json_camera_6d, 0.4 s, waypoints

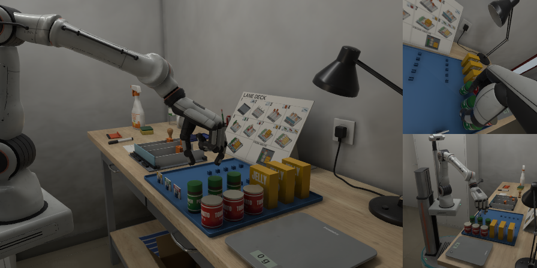R 10 75 947, 1 97 24, 100 0 -6, 33, tips 21 28 176, 22 104 178, 9 62 105, -14 57 94, -30 56 85. Base. Camera 423, -2 -97 -23
{"arm": {"position": [0.010, 0.075, 0.947], "rotation": [0.056, -0.236, 0.970, 0.998, 0.002, -0.057], "gripper": 0.033, "thumb": [0.021, 0.028, 0.176], "index": [0.022, 0.104, 0.178], "middle": [0.009, 0.062, 0.105], "ring": [-0.014, 0.057, 0.094], "little": [-0.030, 0.056, 0.085]}, "base": [0.000, 0.000, 0.000]}

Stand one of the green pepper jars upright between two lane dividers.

{"arm": {"position": [0.042, 0.100, 0.907], "rotation": [0.126, -0.228, 0.965, 0.992, 0.020, -0.125], "gripper": 0.033, "thumb": [0.021, 0.029, 0.176], "index": [0.021, 0.105, 0.178], "middle": [0.008, 0.062, 0.105], "ring": [-0.014, 0.058, 0.093], "little": [-0.030, 0.056, 0.084]}, "base": [0.000, 0.001, 0.000]}
